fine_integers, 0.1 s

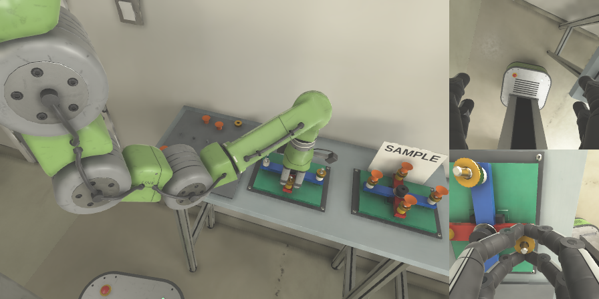R 343 -541 72, 1 1 -100, -99 15 -1, 0, tips 19 -5 147, 18 6 146, -18 6 146, -18 -5 146. L 416 94 168, 0 0 -100, 17 -98 0, 126, tips 18 74 147, 18 -74 147, -18 -74 147, -18 74 147. Base. Camera -157 -431 721, 67 10 -74, 15 -99 0
34315,-54119,7221,-20438,23685,7,0,1895,-504,14663,1842,590,14625,-1842,593,14643,-1842,-532,14618,41568,9362,16825,-31281,-2727,21,12610,1842,7400,14657,1842,-7407,14654,-1842,-7407,14654,-1842,7408,14653,0,0,0

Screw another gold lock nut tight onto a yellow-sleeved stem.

34379,-54122,7219,-13982,27994,-24,0,1872,645,14129,1842,-1104,13808,-1842,-1064,13835,-1842,1118,13808,41554,9364,16828,-31285,-2727,23,12610,1842,7400,14657,1842,-7408,14653,-1842,-7409,14653,-1842,7408,14653,-2,0,0
